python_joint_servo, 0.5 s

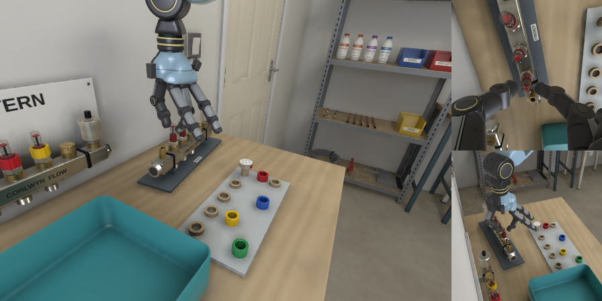R joints 34 62 57 83 -55 65 -146, 835 -21 148, 0 0 -100, -100 2 0, 24, tips 0 -25 176, 30 125 157, 0 23 178, -30 122 159. Torso joints 623. Camera 383 385 378, 50 -74 -45, -80 -59 7
arm.servo_j([0.594, 1.079, 0.996, 1.457, -0.963, 1.133, -2.540])
arm.gripper.move(0.024)
arm.move_thumb(0.000, -0.025, 0.176)
arm.move_index(0.030, 0.125, 0.157)
arm.move_middle(0.000, 0.023, 0.178)
arm.move_ring(-0.030, 0.122, 0.159)
torso.move(0.623)

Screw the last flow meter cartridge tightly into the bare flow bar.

arm.servo_j([0.594, 1.079, 0.995, 1.457, -0.963, 1.132, -2.538])
arm.gripper.move(0.000)
arm.move_thumb(0.000, -0.017, 0.175)
arm.move_middle(0.000, 0.013, 0.178)
arm.move_ring(-0.030, 0.124, 0.157)
